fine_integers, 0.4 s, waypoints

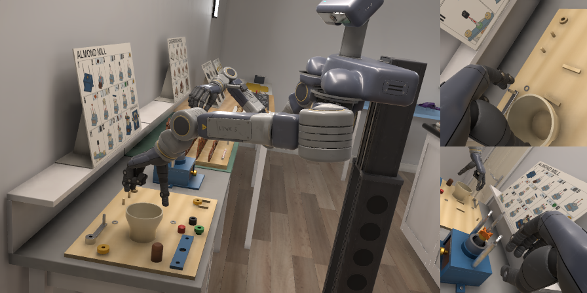R 471 -281 217, 22 48 -85, 31 79 53, 20, tips 15 30 124, 21 64 125, 4 64 125, -12 65 122, -28 67 109. L 501 303 124, 2 3 -100, -89 46 0, 96, tips 15 12 123, 24 -106 124, 6 -106 125, -10 -40 66, -21 -39 60. Base. Camera 272 1210 549, 7 -95 -29, -99 -11 13
47091,-28136,21695,5443,28502,8026,1954,1460,2968,12411,2099,6444,12548,406,6401,12545,-1241,6465,12175,-2762,6685,10938,50095,30329,12428,-16170,26586,309,9600,1485,1194,12306,2352,-10551,12438,605,-10612,12518,-974,-4024,6576,-2115,-3890,5953,0,0,0

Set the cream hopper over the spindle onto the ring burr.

47092,-28197,21661,5447,28503,8027,1974,1465,2937,12418,2095,6437,12474,409,6480,12471,-1243,6458,12177,-2757,6739,10917,50264,31312,12254,-16790,26543,52,9600,1486,1214,12329,2348,-10566,12460,669,-10660,12576,-979,-4034,6547,-2090,-3881,5954,10,0,-3
